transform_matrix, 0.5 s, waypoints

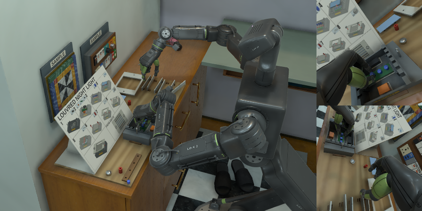R 548 -299 143, 0 1 -100, 55 83 0, 36, tips 15 11 124, 15 82 126, 6 43 74, -10 40 66, -22 39 59. L 501 -45 53, 6 -4 -100, -100 5 -6, 1, tips 16 -35 124, 16 -57 126, 7 -45 63, -10 -43 56, -22 -42 51. Base. Camera 60 1225 1181, 22 -76 -61, -96 -29 2
right matrix: -0.834 0.552 -0.004 0.548 0.552 0.834 0.007 -0.299 0.007 0.003 -1.000 0.143; gripper: 0.036; thumb: 0.015 0.011 0.124; index: 0.015 0.082 0.126; middle: 0.006 0.043 0.074; ring: -0.010 0.040 0.066; little: -0.022 0.039 0.059
left matrix: -0.053 -0.997 0.059 0.501 -0.998 0.051 -0.038 -0.045 0.035 -0.061 -0.998 0.053; gripper: 0.001; thumb: 0.016 -0.035 0.124; index: 0.016 -0.057 0.126; middle: 0.007 -0.045 0.063; ring: -0.010 -0.043 0.056; little: -0.022 -0.042 0.051
base: 0.000 0.000 0.000

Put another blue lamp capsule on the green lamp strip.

right matrix: -0.834 0.552 -0.004 0.548 0.552 0.834 0.006 -0.299 0.007 0.003 -1.000 0.143; thumb: 0.015 0.012 0.124; ring: -0.010 0.040 0.065; little: -0.021 0.039 0.059
left matrix: -0.054 -0.997 0.059 0.500 -0.998 0.051 -0.039 -0.045 0.036 -0.061 -0.998 0.046; gripper: 0.000; thumb: 0.018 -0.048 0.120; index: 0.019 -0.044 0.121; little: -0.021 -0.041 0.051
